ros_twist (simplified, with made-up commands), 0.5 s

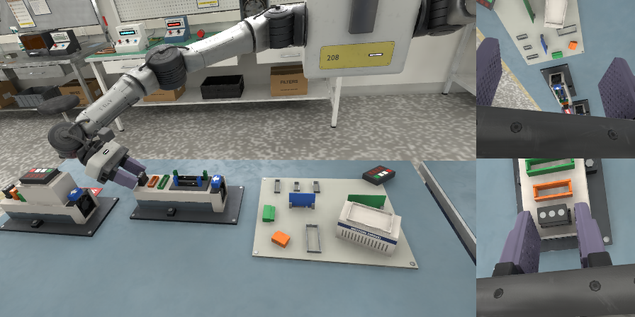R 508 -582 86, -1 78 -63, 100 1 0, 35. L 598 60 372, 3 -8 -100, 90 -43 6, 94. Base. Camera 959 -200 476, -79 -19 -58, -16 98 -11

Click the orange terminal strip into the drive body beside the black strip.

right_twist: {linear: {x: 0.002, y: -0.024, z: 0.066}, angular: {x: -0.01, y: 0.00, z: -0.03}}
right_gripper: {position: 0.046}
left_twist: {linear: {x: 0.000, y: 0.000, z: 0.000}, angular: {x: 0.00, y: 0.00, z: 0.00}}
left_gripper: {position: 0.094}
cmd_vel: {linear: {x: 0.000, y: 0.000}, angular: {z: 0.000}}
